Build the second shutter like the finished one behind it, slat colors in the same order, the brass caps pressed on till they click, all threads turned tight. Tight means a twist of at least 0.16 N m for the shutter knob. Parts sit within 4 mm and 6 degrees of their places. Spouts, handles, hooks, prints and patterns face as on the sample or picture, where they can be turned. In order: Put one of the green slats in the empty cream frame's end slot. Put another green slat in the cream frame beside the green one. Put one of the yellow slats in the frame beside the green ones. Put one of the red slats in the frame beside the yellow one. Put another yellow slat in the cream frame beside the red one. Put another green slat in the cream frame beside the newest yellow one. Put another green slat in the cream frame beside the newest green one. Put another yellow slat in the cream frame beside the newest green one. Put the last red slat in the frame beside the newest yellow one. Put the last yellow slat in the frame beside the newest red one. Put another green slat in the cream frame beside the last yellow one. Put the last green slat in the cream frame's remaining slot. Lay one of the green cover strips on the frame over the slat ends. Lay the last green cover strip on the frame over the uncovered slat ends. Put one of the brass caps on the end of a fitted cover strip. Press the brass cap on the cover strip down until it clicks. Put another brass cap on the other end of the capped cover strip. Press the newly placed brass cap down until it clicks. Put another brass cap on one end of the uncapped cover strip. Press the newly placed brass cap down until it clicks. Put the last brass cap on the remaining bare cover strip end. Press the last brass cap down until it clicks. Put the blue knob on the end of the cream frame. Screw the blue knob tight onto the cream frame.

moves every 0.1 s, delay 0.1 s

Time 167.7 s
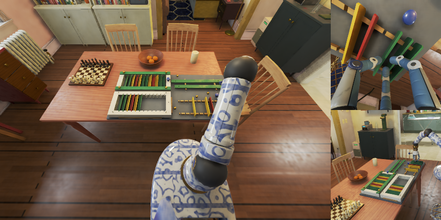C557 R603678378500600500600500500022t500481646i516510646m484509646e558569328 E500557

hold
hold
R501505500
R501510499
R501513499
R501514499
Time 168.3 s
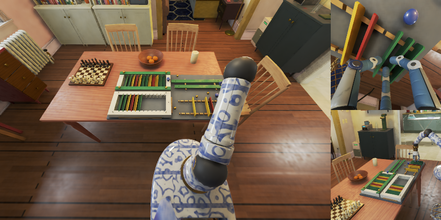C557 R603680378500600500600500500022t500481646i516510646m484509646e559570329 E500557

R501513499
R500510500
R500505500
hold
hold
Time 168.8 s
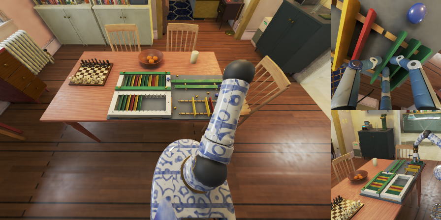C557 R604686378500600500600500500022t500481646i516510646m484509646e560574330 E500557

hold
Rt500504500i497498500m504498500
hold
Rt500504500i497498500m504497500
Rt500504500i497498500m504497500
Rt500504501i497498501m504497500
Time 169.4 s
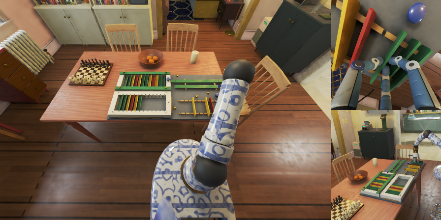C557 R604686378500600500600500500013t500485646i513508646m488507647e560574330 E500557

Rt500504501i496498501m505497500
Rt500499500i496497500m500500499
Ri494496499m499500499
Ri494496499
Rt500502499i496497499m500499500
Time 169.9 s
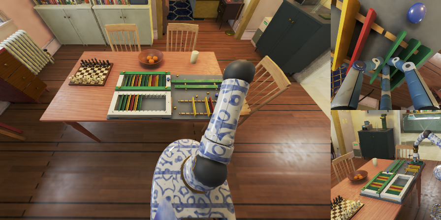C557 R604686378500600500600500500008t500485647i508505647m489506646e560573330 E500557

Rt500512495i488492492m513492493
Rt500522488i477486480m525486482
Rt500527483i471482471m530483474
Rt500526483
R500496500t500526483
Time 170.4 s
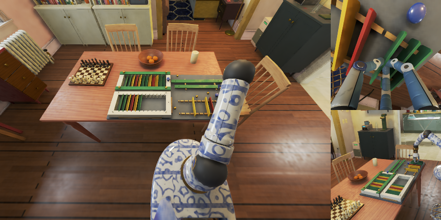C557 R604686378500600500600500500001t500488646i504504645m494504644e560574330 E500557

R500490500i472482473
R499480500
R499468500
R491463500500500501500
R477467501500500503500
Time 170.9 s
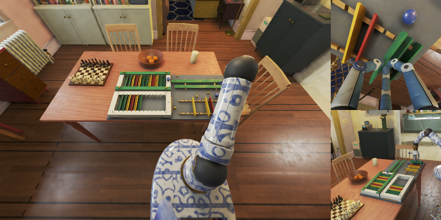C557 R603675378500600500600500500001t500488646i504504645m494504644e558569328 E500557

R463478503499500506500
R453490503499500508500
R448498503499500509500
R447500503499500509500
R447501503499500509500
